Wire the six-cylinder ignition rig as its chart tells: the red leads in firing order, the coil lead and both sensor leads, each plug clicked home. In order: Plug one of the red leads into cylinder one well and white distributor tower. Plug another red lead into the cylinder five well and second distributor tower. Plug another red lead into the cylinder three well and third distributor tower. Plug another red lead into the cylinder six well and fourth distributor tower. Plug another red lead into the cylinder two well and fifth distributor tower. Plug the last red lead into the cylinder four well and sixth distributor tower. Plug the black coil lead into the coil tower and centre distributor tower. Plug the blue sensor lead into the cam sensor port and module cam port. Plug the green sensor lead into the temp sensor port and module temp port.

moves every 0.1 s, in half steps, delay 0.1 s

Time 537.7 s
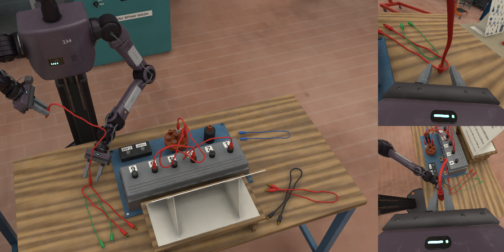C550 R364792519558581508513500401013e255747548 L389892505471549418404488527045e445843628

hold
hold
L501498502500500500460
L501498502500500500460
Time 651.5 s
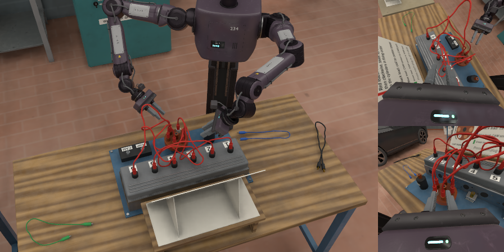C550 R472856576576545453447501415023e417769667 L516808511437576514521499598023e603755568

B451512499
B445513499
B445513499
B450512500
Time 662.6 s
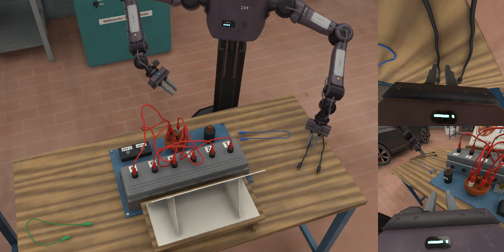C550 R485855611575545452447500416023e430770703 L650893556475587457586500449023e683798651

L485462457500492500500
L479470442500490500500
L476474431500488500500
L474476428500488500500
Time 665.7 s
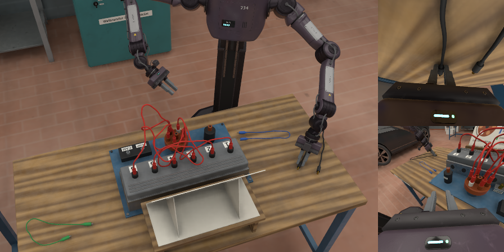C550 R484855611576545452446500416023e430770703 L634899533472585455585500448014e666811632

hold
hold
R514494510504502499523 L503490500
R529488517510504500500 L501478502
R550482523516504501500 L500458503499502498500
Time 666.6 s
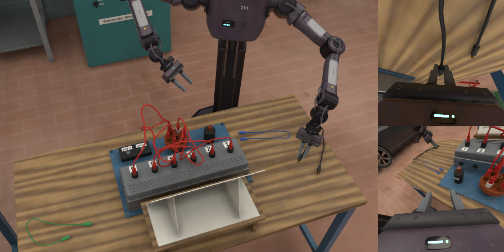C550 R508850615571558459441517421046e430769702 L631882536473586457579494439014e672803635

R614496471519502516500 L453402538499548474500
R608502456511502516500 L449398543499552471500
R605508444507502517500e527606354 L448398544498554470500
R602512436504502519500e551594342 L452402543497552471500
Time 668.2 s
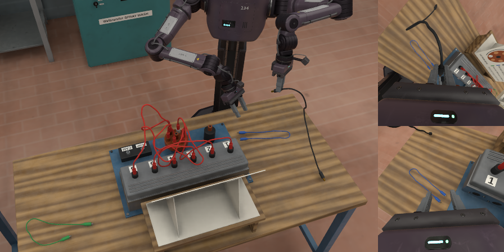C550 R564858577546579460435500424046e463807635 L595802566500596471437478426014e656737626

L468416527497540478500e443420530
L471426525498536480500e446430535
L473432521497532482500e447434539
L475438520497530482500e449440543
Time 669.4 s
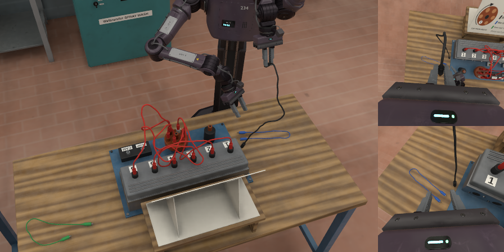C550 R564858577547579460435500424046e463807635 L583786575512593465405500469014e638713640

L501534504
L500518503
hold
hold
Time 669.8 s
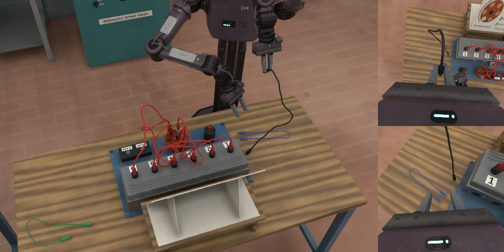C550 R564858577547579460435500424046e463807635 L583790575511593465405500469014e639715638

hold
hold
hold
R498500501
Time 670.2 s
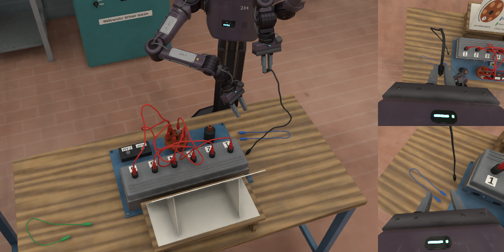C550 R564858577547579460435500424046e463807635 L583790575511593465405500469014e639715638

hold
hold
R500498503
hold
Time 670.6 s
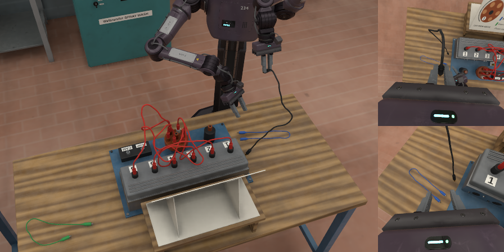C550 R564858577547579460435500424046e463807635 L583790575511593465405500469014e639715638

hold
hold
hold
R505506497498504501500
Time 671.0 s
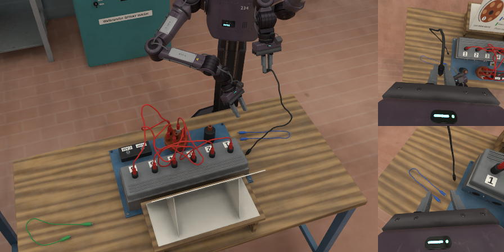C550 R564858577547579460435500424046e463807635 L583790575511593465405500469014e639715638

R512516486495512503500
R519532472490520507500
R524546461488528511500
R527556452483536514500
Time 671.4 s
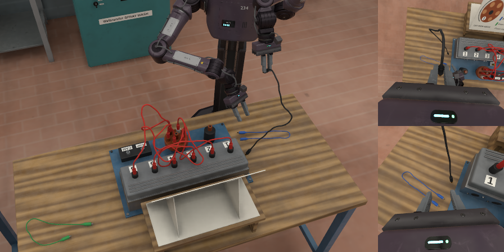C550 R569867570533578447423490437046e470811632 L583790575511593465405500469014e639715638

R529562448479542519500
R524556454479540519500
R516542464483534517500 L501498504
R507528475486524512500
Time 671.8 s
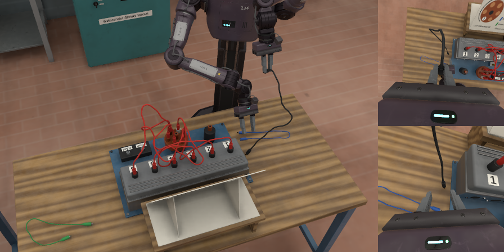C550 R573878560509573433412474460046e489815627 L583790575511593465405500469014e639715638

R505516487491516509500
R501506494493508505500
R498500501
hold
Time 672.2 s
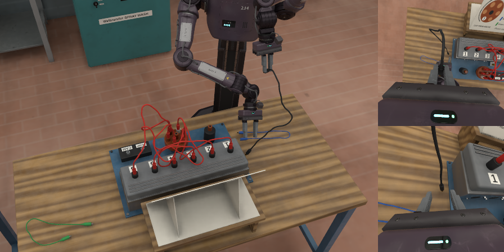C550 R574880558501570429411468468046e494815626 L583789575511593465405500469014e639715638

hold
R499504496
R498514487500502500500
R497524475
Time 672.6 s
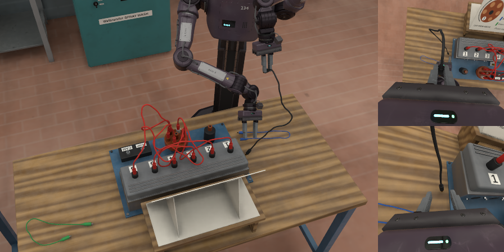C550 R574881557500570429410468469046e495815626 L583789575511593465405500469014e639715638

R498530470500502500500
R500528468500504500500
R498526472
R498524477
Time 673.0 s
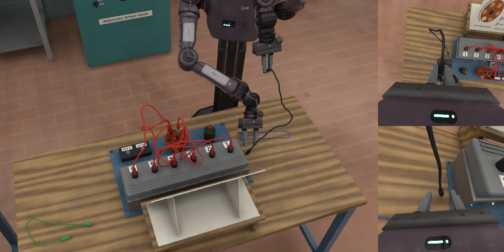C550 R574889549498570429410468470046e501815625 L583790575511593465405500469014e639715638

R497520482
R496512488
R498508494
R498504497
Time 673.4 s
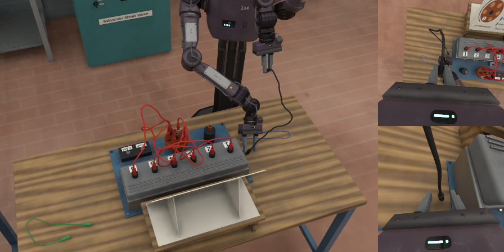C550 R574892546499570429410468470046e504815625 L583790575511593465405500469014e639715638

hold
hold
R500496503500500500460
R500498503500500500460
R498498501500500500460
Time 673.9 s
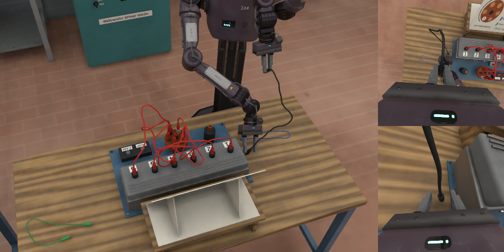C550 R574892546499571429410468470044e505815625 L583790575511593465405500469014e639715638

hold
R498498504500500500464
R498498504
hold
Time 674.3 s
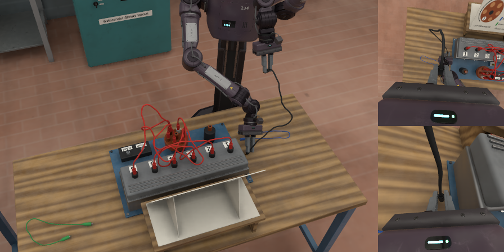C550 R574892546499571429410468470014e505815625 L583790575511593465405500469014e639715638

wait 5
R497498502
hold
hold
R497488502
R498476504
R497460507502498499500
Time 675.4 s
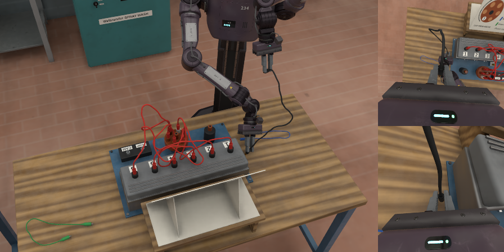C550 R574890546499571429410468470014e503814625 L583790575511593465405500469014e639715638

R494448516502494499500
R490438534505484497500
R485434555507474493500
R475436576512466489500 L495500503500508500500
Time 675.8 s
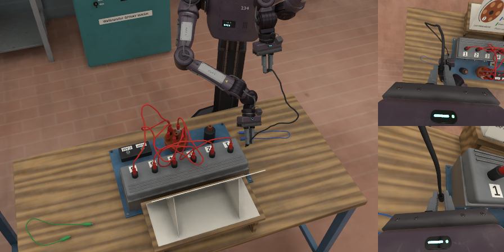C550 R571876555512573433414474456014e490811625 L583790575511593465405500470014e639715638

R468442593515460487500 L492502503504516502500e510504500
R461442601520456486500 L491506504507528507500e524510500
R455442603522458487500 L487508506510542510500e538520495
R445442599526462489500 L487516506512552514500e552538483
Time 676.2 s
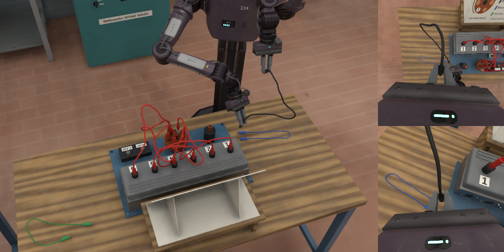C550 R562863577538579452431490429014e466807633 L581791575497595469400495495014e644717638

R438442597529466492500 L486522505511558519500e560552478
R428442589530474494500 L483526504506562523500
R420442581530480494500 L482530505503562525500
R410442570528488491500 L481534508497560527500
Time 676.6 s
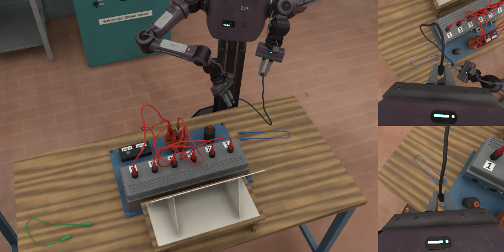C550 R545850595549584477444510417014e448798644 L577798576469593482411478540014e658728635

R402444559524498488500 L480540507492558530500
R395450542519508489500 L480548507484554533500
R388458525513516491500 L481554504478550535500e557586497
R385468503508526494500 L482562503472544537500e553598499
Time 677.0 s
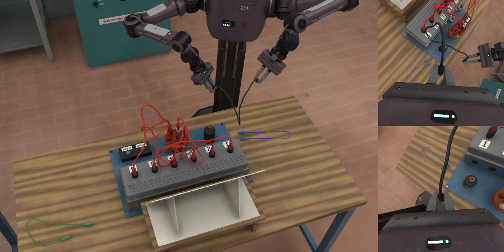C550 R521840602553583482439523425014e434789664 L572809576441580488442468575014e670744635

R384478484502536496500 L483572500465538537500e545596505
R388490469495542496500 L483582500458530534500e540594511
R395502459485544496500 L484586499453522530500e528584512
R408512452474542498500 L486582498454516525500e517572507
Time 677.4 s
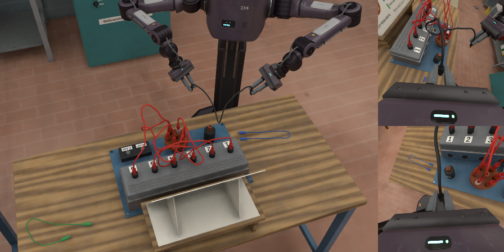C550 R500838596548580465421522443014e429781685 L569825576423561482464481591014e679764637

R421520450467538501500 L489572498461510518500e506554498
R433528447463534504500 L494554499472502512500
R445534446462530505500 L497536500481500508500
R458540447467524506500 L498518501490500502500
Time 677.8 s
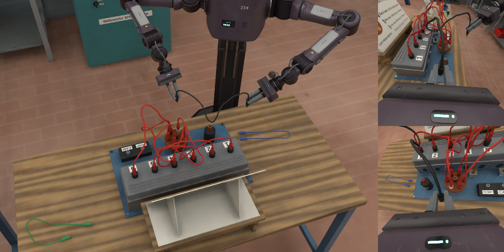C550 R483846582532566432407507463014e429777694 L567838575416548473469500595014e680773638

R472544449475518506500
R490544451483510504500
R504538453492504503500
R513528456497502502500
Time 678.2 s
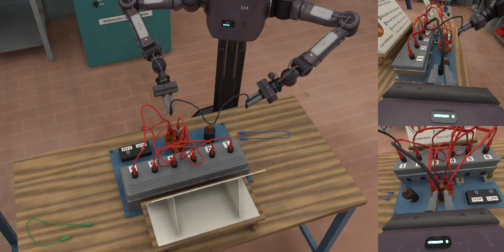C550 R481854572525560424405501469014e429784688 L567839575417548472469501595014e680773637

R517522461
R516514464
R515508465
R513506466
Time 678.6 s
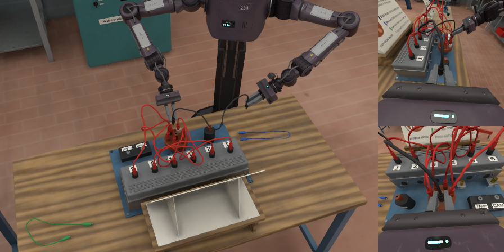C550 R484858563524560424405500469014e431791679 L567839575416548472469501595014e680773637

R513504469
R510502476
R508502480
R507500485
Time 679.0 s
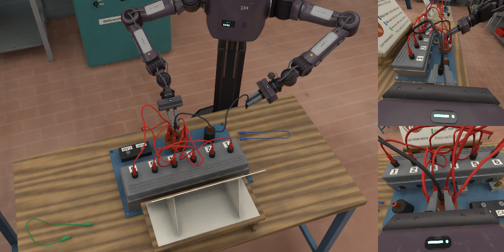C550 R486859557524560424405500469014e433795674 L567839575417548472469500595014e680773637

R506500491
hold
hold
hold
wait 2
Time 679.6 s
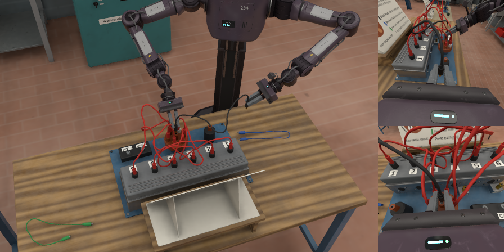C550 R486859556524560424405500469014e433795673 L567839575416548472469500595014e680773638

R504498502
hold
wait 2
R501502502
R501508502
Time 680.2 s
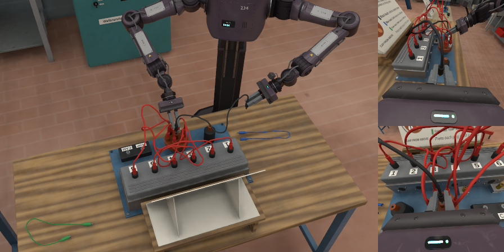C550 R487859556525560424405500469014e433796673 L567839575417548472469500595014e680773638

R501512502
R500512503
hold
hold
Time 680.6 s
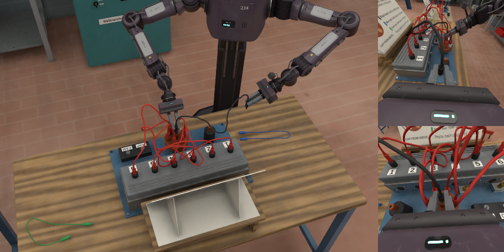C550 R487862556525560424405500469014e434796672 L567839575416548472469500595014e680773637

hold
R502500503499500498500
hold
R501506502
R500510503498500501500
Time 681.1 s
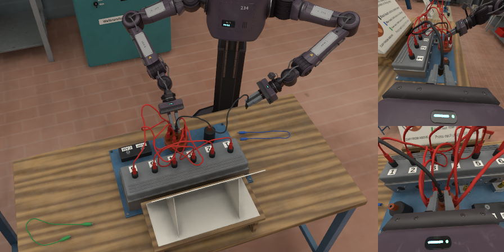C550 R487862556525559423405501469014e434797672 L567839575416548472469500595014e680773637

R500516503e503502490
R500522503
R500530503
R501540502
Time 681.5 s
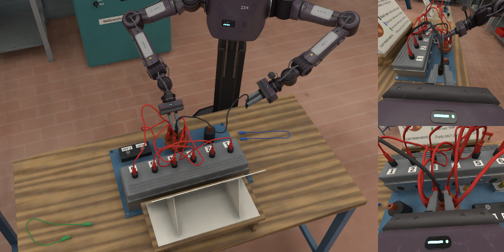C550 R487863556525557422405500469014e434797672 L567838576416548472469501595014e680773637

R501546502
R501550502
R501552502
R501550502
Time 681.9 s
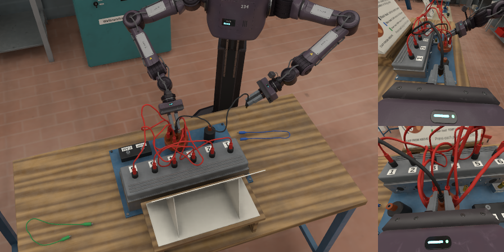C550 R487863556525556421405500470014e434797672 L568838576416547472469501595014e680773637

R501544502
R501538502
R502522499
R501510502
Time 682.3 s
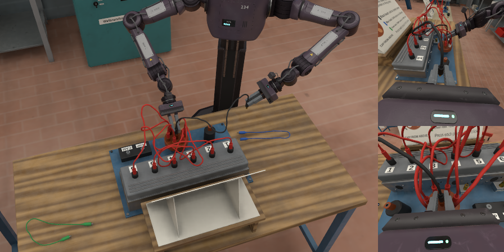C550 R487865556525559423405500469014e434797671 L567839575416548473469500595014e680773637

R501508502
hold
R501514502
R501520502
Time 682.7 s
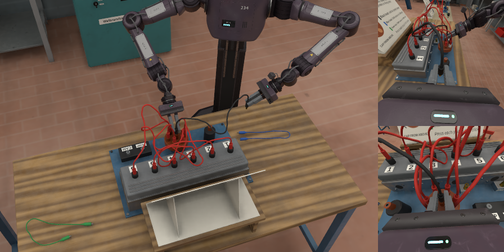C550 R487865556525559423405500469014e434797671 L567838575416548472469500595014e680773637

R501522502
hold
hold
R501510502500500500500 L499500498
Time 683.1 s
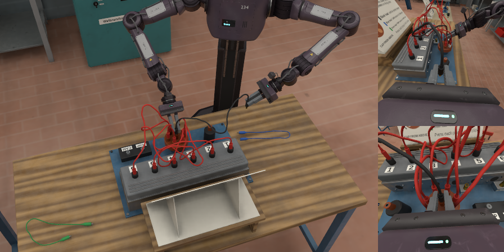C550 R487865556525558423405500470014e434797671 L567838576416548472469501595014e680773637

R501498504500500500515
R502496503500500500507
R502496503497500500500
hold
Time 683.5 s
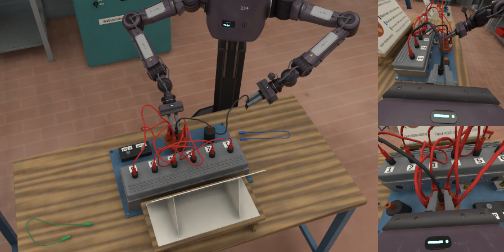C550 R487865556525559423405500469023e434797672 L567839575416548473469500595014e680773637

hold
hold
hold
hold
hold
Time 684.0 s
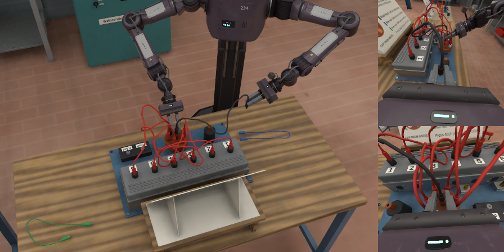C550 R487865556525558423405500470020e434797672 L567838575417548472469500595014e680773637

hold
R500500503501500502500
R501498502508500504500
R501498502516500506500
R501496502519500506500
R500492500516500506500
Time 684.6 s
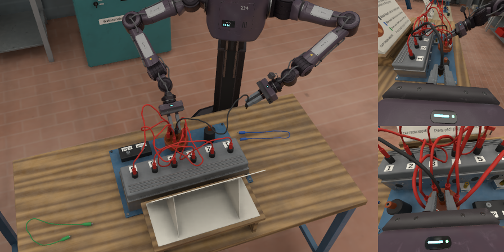C550 R487865557523567429405501469020e434796669 L567839575417548473469500595014e680773638

R500490500508500504500
hold
hold
R502496503500500500479
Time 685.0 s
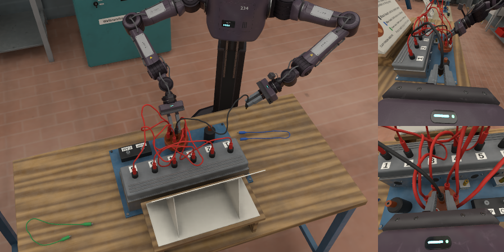C550 R487865556522570432405500469021e435796668 L567838575417548472469500595014e680773638

hold
hold
hold
R501496502
R501496502
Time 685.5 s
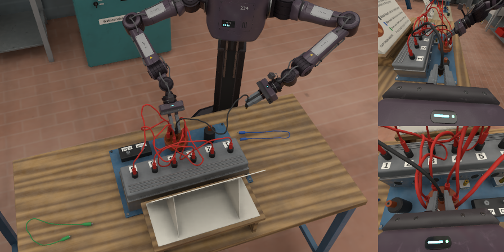C550 R487864556522570432405500469014e435796668 L567838575417548473469500595014e680773638

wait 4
R503494500
R503494500500500500500
hold
hold
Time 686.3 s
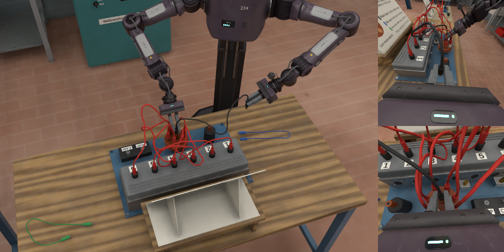C550 R487864556522570432405500469014e435796667 L567839575417548473469500595014e680773638

R504500502
R504506502
R501516502
R501524502
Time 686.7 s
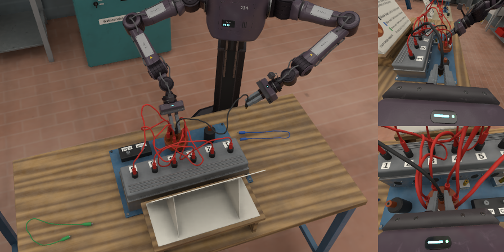C550 R487864556522570432405500470014e435796667 L567838576416548472469501595014e680773637

R501530502
R501532502
hold
R502524503
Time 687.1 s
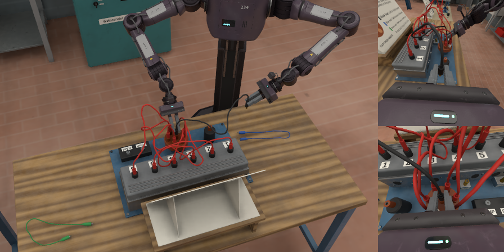C550 R487866556522569431405500470014e435797667 L567838576416548472469501595014e680773637

hold
R502524503503500500500
hold
R502514503
R502502503
R502498503
hold
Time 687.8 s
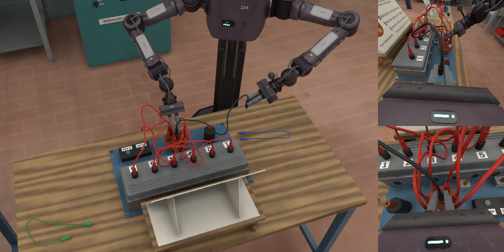C550 R487866556522570432405500470014e435797667 L567839575417548473469500595014e680773637

R502504503
R502508503
R502510503
hold
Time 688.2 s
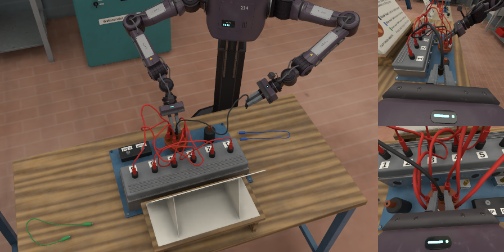C550 R487866556522570432405500470014e435797667 L567838575417548472469501595014e680773637

hold
hold
R501500502500500500500
hold
hold
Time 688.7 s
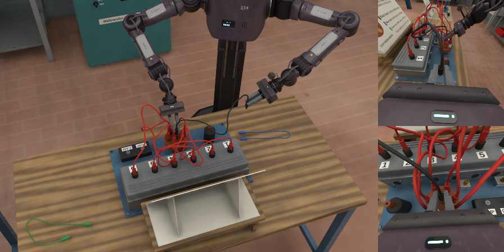C550 R487866556522570432405500470014e435797667 L567839575417548473469500595014e680773637

hold
R501498502
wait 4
R501498502500500500515 L494502502503502493500
R501498502500500500509 L487508502506502484500
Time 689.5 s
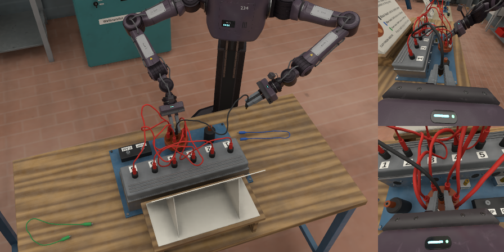C550 R487866556522570432405500470014e435797667 L567839575417550474470500595014e680773636

L473514499508504473500
L460520499509506464500
R499498506 L439524494511508463500
R500496510 L422528493508510470500
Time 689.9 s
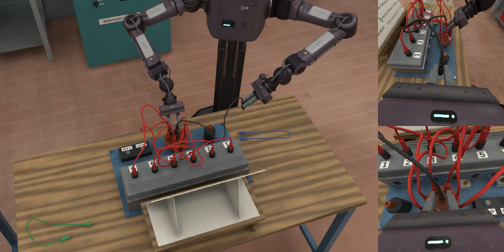C550 R487866556522570432405500470024e435797668 L560843574428567480473500596013e667766622

R497488517 L409528493504512488500
R494474526498498501500 L405524493499512508500e419518444
R493462532497490500500 L413518495494510526500
R491460536500480500500 L427516497490508539500
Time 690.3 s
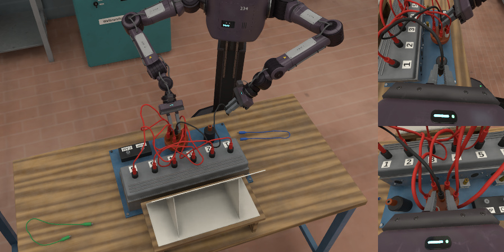C550 R486863559523569432405500468022e433793672 L539849572430570488482499598013e650769609

R490466531501464502500 L447522498491506540500
R486472525501452502500 L463528496495504535500
R477472523500448500500 L479536495496502522500
R471464525500452500500 L489538495498500511500
